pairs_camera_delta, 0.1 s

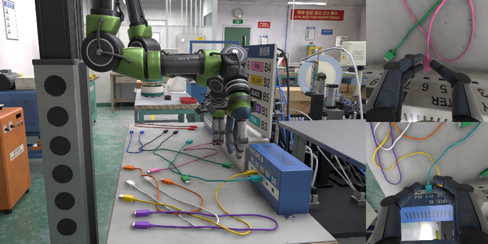R 142 74 821, 0 98 21, -12 -21 97, 24, tips 0 -21 145, 12 20 147, -12 20 147. L 126 70 1167, 0 99 12, -6 -12 99, 10, tips 0 14 144, 12 -14 146, -12 -13 146. Base. Camera 383, 0 -98 -22

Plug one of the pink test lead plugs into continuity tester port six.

R: position x=+0 y=+0 z=+0 grip=-1 thumb thumb_x=+0 thumb_y=+0 thumb_z=+0 index index_x=+0 index_y=+0 index_z=+0 middle middle_x=+0 middle_y=+0 middle_z=+0 | L: position x=+11 y=+2 z=+2 rotation rx=-0.6 ry=+0.6 rz=+0.0 grip=-10 thumb thumb_x=+0 thumb_y=-24 thumb_z=-12 index index_x=+0 index_y=+24 index_z=-12 middle middle_x=+0 middle_y=+24 middle_z=-12
